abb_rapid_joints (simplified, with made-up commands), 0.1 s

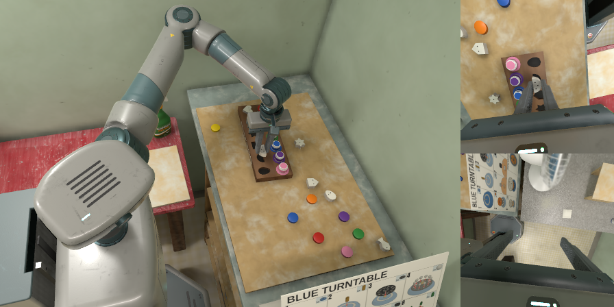R joints 14 134 11 97 138 -106 13, 344 -494 1340, 0 0 -100, 0 -100 0, 128. L joints 115 61 -118 120 -82 79 -38, 503 345 950, 0 0 -100, -100 7 0, 22. Torso joints 667. Base. Camera 167 -302 1888, 19 56 -81, 97 -24 6
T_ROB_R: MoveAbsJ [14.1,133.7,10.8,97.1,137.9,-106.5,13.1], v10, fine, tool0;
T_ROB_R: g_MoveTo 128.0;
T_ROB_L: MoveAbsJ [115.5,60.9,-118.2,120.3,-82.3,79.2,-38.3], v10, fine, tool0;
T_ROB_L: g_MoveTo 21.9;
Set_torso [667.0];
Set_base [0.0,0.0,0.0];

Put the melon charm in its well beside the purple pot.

T_ROB_L: MoveAbsJ [114.9,60.9,-118.5,120.4,-82.9,78.7,-38.1], v30, fine, tool0;
T_ROB_L: g_MoveTo 15.9;
Set_base [0.1,0.0,0.0];
